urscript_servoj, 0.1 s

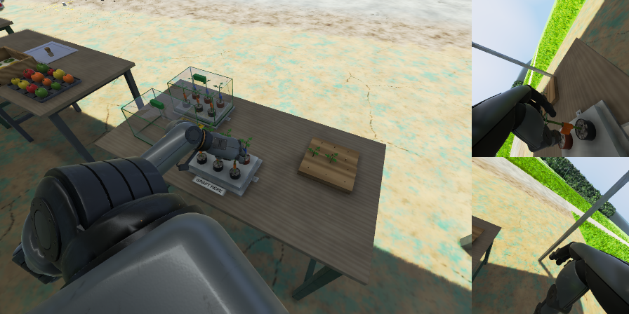R joints 60 93 -18 118 91 -93 44, 514 -304 1390, 0 0 -100, 100 0 0, 96, tips 17 -13 122, 29 106 123, 6 107 125, -18 107 121. L joints -36 30 25 127 75 -56 -76, 387 429 950, 46 15 -87, -60 78 -19, 13, tips 16 -25 124, 25 -67 125, 6 -44 75, -13 -40 67. Torso joints 766. Base. Head 52 50. Camera 98 60 1517, 40 50 -77, 78 -62 0
servoj([1.0415, 1.6168, -0.3106, 2.0586, 1.5964, -1.6163, 0.7648]) # right
rq_move(0) # right
set_thumb([0.017, -0.013, 0.122]) # right
set_index([0.029, 0.106, 0.123]) # right
set_middle([0.006, 0.107, 0.125]) # right
set_ring([-0.018, 0.107, 0.121]) # right
servoj([-0.6272, 0.5179, 0.4446, 2.2240, 1.3098, -0.9803, -1.3266]) # left
rq_move(220) # left
set_thumb([0.016, -0.025, 0.124]) # left
set_index([0.025, -0.067, 0.125]) # left
set_middle([0.006, -0.044, 0.075]) # left
set_ring([-0.013, -0.040, 0.067]) # left
set_torso([0.766])
set_base([0.000, 0.000, 0.0000])
set_head([0.8994, 0.8730])

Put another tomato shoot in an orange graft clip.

servoj([1.0395, 1.6193, -0.3086, 2.0596, 1.5982, -1.6150, 0.7646]) # right
servoj([-0.6456, 0.5175, 0.4623, 2.2516, 1.3181, -0.9888, -1.3156]) # left
rq_move(219) # left
set_middle([0.006, -0.044, 0.074]) # left
set_base([0.000, 0.000, -0.0003])
